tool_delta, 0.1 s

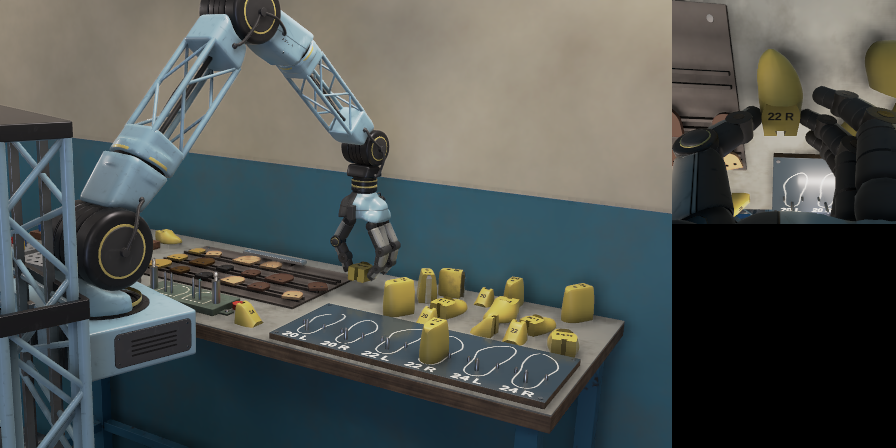R 77 520 1823, 1 100 -1, 86 -1 -51, 42, tips 0 -37 175, 30 41 178, 0 28 179, -30 41 178. Base. Camera 594, 1 23 97, 100 -3 0

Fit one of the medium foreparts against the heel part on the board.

R469542460500500500485t500513497i500500500m500484495r500500500 B500500500
